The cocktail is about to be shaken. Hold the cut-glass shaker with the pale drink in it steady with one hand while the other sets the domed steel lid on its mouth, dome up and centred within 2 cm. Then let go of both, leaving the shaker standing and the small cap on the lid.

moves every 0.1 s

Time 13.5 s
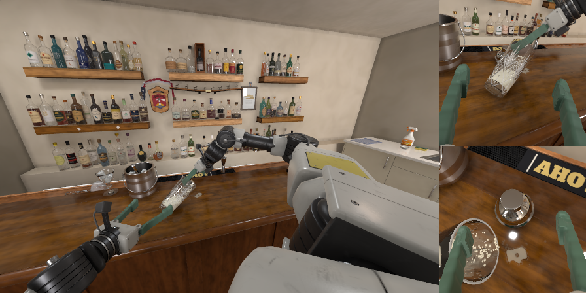C518 R465604427450577540562500578124e575545378 L442591359521518596598500478124e410603213

hold
hold
hold
hold
hold
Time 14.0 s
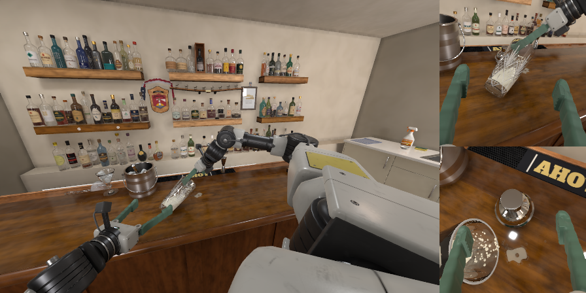C518 R465604427450577540562500578124e575545378 L442591359521518596598500478124e410603213

hold
hold
hold
hold
hold
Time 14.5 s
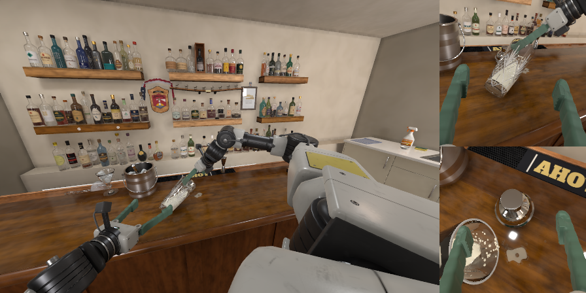C518 R465604427450577540562500578124e575545378 L442591359521518596598500478124e410603213

hold
hold
hold
hold
hold
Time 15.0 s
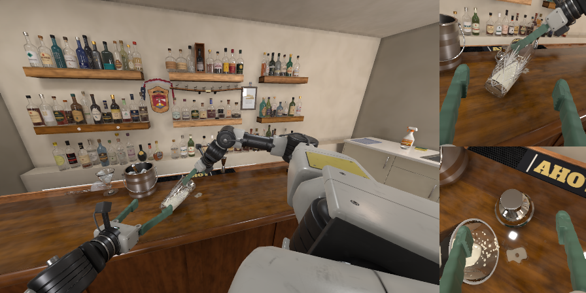C518 R465604427450577540562500578124e575545378 L442591359521518596598500478124e410603213

hold
hold
hold
hold
hold
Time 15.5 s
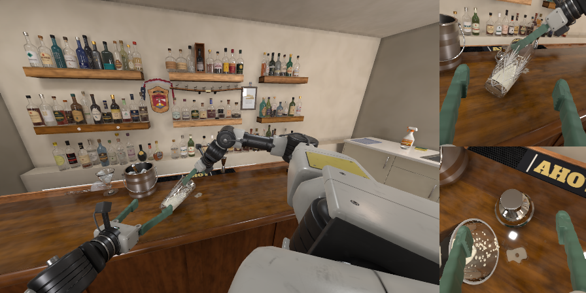C518 R465604427450577540562500578124e575545378 L442591359521518596598500478124e410603213

hold
hold
hold
hold
hold
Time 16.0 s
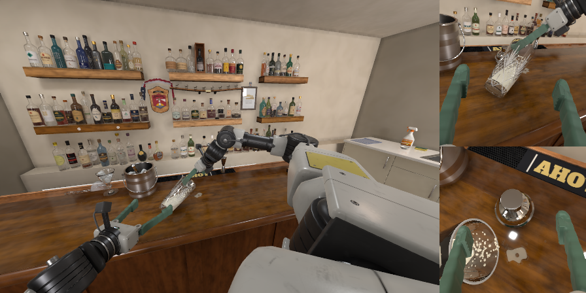C518 R465604427450577540562500578124e575545378 L442591359521518596598500478124e410603213

hold
hold
hold
hold
hold
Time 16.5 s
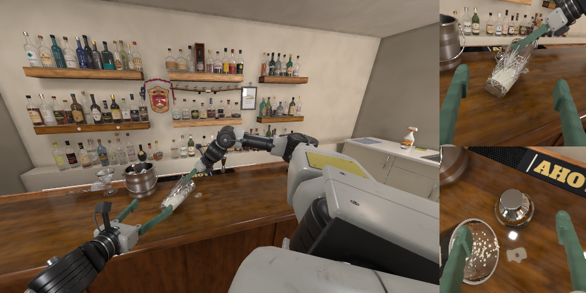C518 R465604427450577540562500578124e575545378 L442591359521518596598500478124e410603213

hold
hold
hold
hold
hold
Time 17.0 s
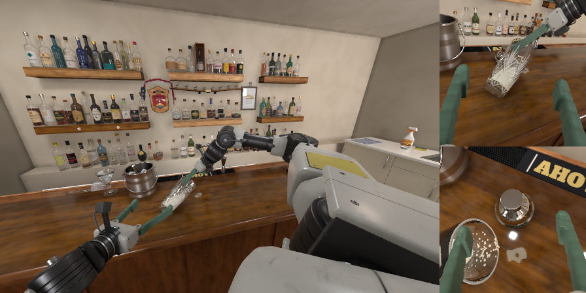C518 R465604427450577540562500578124e575545378 L442591359521518596598500478124e410603213

hold
hold
hold
hold
hold
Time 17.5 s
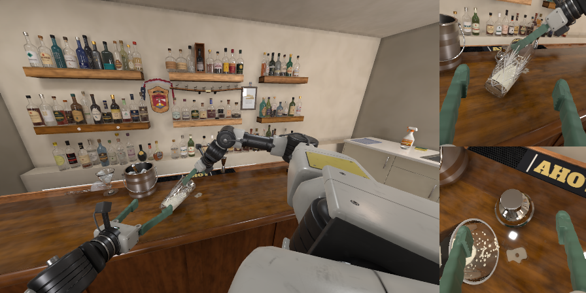C518 R465604427450577540562500578124e575545378 L442591359521518596598500478124e410603213

hold
hold
hold
hold
hold
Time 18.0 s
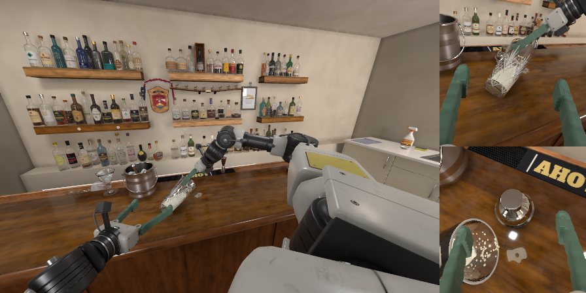C518 R465604427450577540562500578124e575545378 L442591359521518596598500478124e410603213

hold
hold
hold
hold
hold
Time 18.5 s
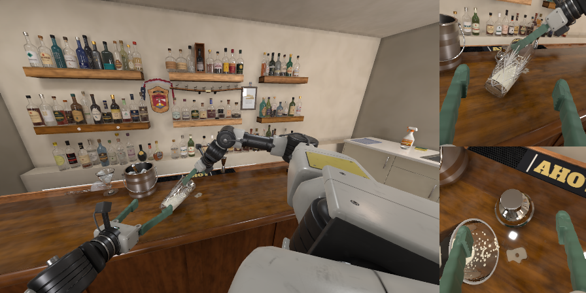C518 R465604427450577540562500578124e575545378 L442591359521518596598500478124e410603213

hold
hold
hold
hold
hold
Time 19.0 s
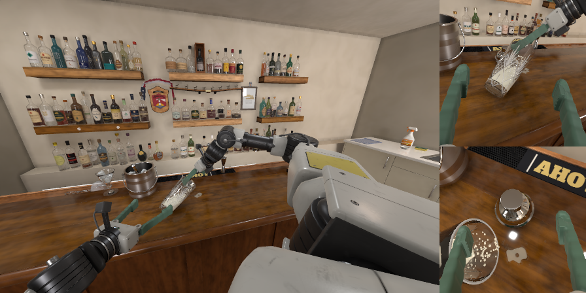C518 R465604427450577540562500578124e575545378 L442591359521518596598500478124e410603213

hold
hold
hold
hold
hold
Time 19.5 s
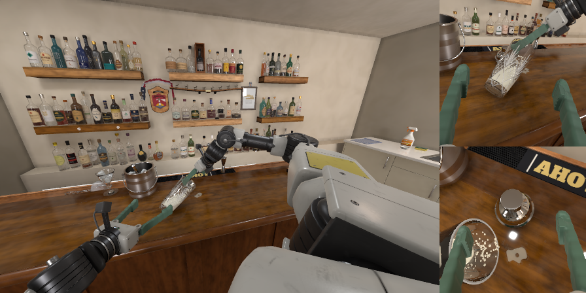C518 R465604427450577540562500578124e575545378 L442591359521518596598500478124e410603213

hold
hold
hold
hold
hold
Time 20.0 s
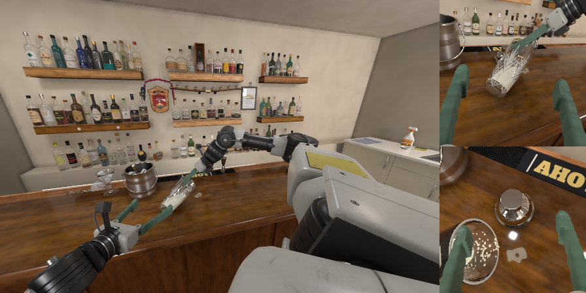C518 R465604427450577540562500578124e575545378 L442591359521518596598500478124e410603213

hold
hold
hold
hold
hold
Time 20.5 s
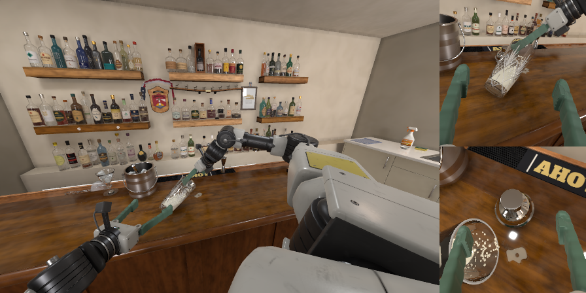C518 R465604427450577540562500578124e575545378 L442591359521518596598500478124e410603213

R499498499
R498497498
R496495496
R495494494
R494493493
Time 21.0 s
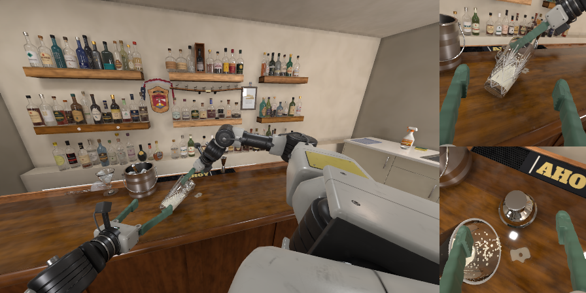C518 R464602425450577540562500578124e574544378 L442591359521518596598500478124e410603213

R493492492
R493492491
R493493490
R492493490
R491493489
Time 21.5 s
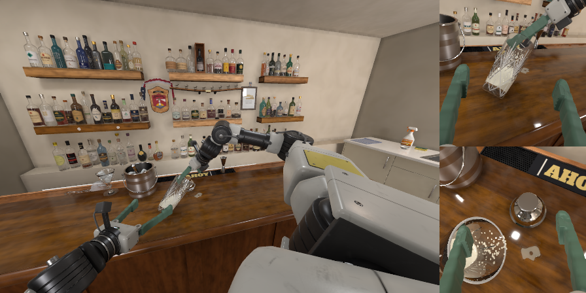C518 R460597421450577540562500578124e571543379 L442591359521518596598500478124e410603213

R491493488
R492494488
R492495489
R492495490
R493496491
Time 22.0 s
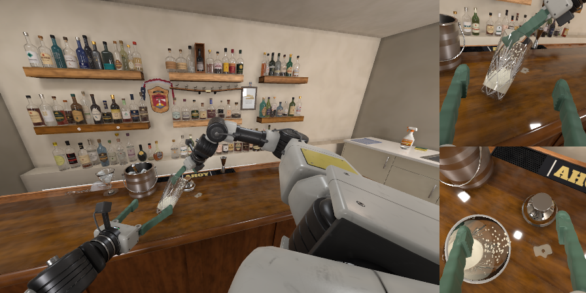C518 R455594415450577540562500578124e566541380 L442591359521518596598500478124e410603213

R494497492
R495498493e496495501
R496498495
hold
hold
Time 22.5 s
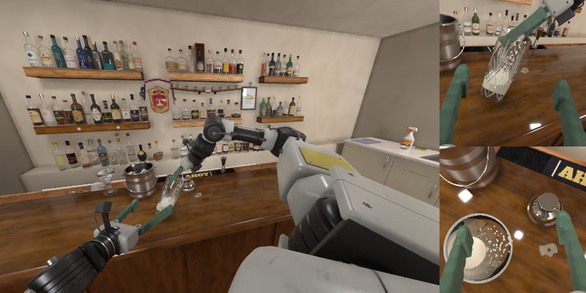C518 R453593412450577540562500578124e564539381 L442591359521517596598500478124e410603214

hold
R499500498
R498500496
R496499494
R494499493
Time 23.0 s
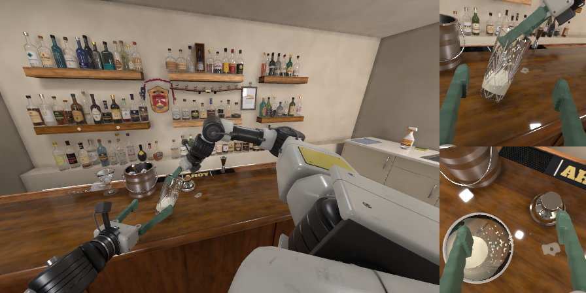C518 R452593410450577540562500578124e563539381 L442591359521518596598500478124e410603214

R493499491
R493499490
R493499491
R494499491
R494499490
